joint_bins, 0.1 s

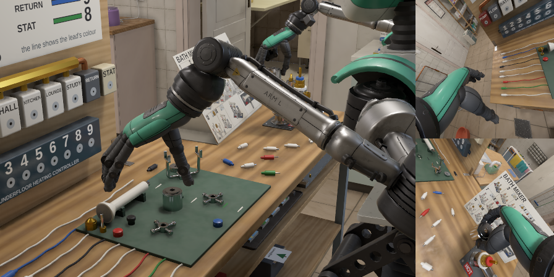R joints 92 86 -75 95 104 -67 -22, 491 -428 212, -1 0 -100, 87 49 0, 40, tips 16 19 124, 24 74 125, 6 75 125, -10 43 56, -22 42 50. L joints 101 121 -68 130 83 -82 36, 312 493 273, 1 0 -100, -88 -47 -1, 96, tips 15 12 123, 21 -106 124, 4 -106 125, -13 -107 122, -28 -104 102. Torso joints 269. Base. Camera -152 1139 648, 46 -81 -36, -87 -49 0

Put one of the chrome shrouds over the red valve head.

127 125 130 110 132 124 116 68 128 128 128 128 128 128 128 128 128 128 128 128 128 128 128 128 128 128 128 128 128 128 255 128 128 128 128 128 128 128 128 128 128 128 128 128 128 128 128 128 128 128
